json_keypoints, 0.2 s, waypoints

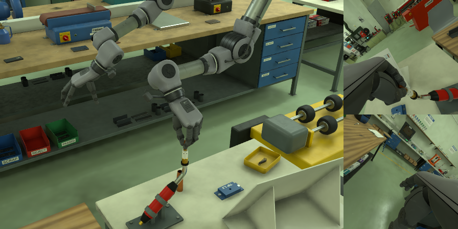R 705 -48 1014, 13 -7 -99, 98 -15 14, 96, tips 15 -12 123, 26 105 124, 5 106 125, -16 106 122, -40 102 103. L 508 397 1029, 0 -1 -100, 28 -96 1, 0, tips 15 -41 123, 21 -57 125, 5 -47 121, -11 -40 63, -27 -38 57. Camera 1008 1249 1685, -41 -77 -49, -88 47 0
{"right": {"points": [688.6, -38.6, 1132.6, 648.0, -38.7, 1005.6, 761.4, -56.3, 1022.4], "thumb": [15.0, -12.0, 123.1], "index": [25.9, 105.4, 124.4], "middle": [5.0, 106.3, 125.3], "ring": [-16.1, 106.2, 121.7], "little": [-39.7, 102.0, 103.2]}, "left": {"points": [507.6, 398.2, 1149.5, 510.6, 387.8, 1029.6, 505.1, 407.0, 1029.4], "thumb": [15.5, -41.1, 122.8], "index": [21.3, -56.8, 125.3], "middle": [5.0, -47.1, 121.3], "ring": [-11.4, -40.2, 63.4], "little": [-27.1, -37.6, 56.7]}}

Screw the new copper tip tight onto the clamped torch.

{"right": {"points": [688.4, -37.9, 1132.5, 647.9, -38.0, 1005.5, 761.3, -55.6, 1022.3]}, "left": {"points": [506.4, 400.5, 1149.6, 504.0, 390.1, 1029.7, 508.2, 409.6, 1029.5], "thumb": [19.3, -71.3, 107.0], "index": [19.3, -37.1, 116.2], "middle": [5.0, -40.6, 117.4], "ring": [-11.4, -40.2, 61.3], "little": [-27.1, -37.6, 55.6]}}
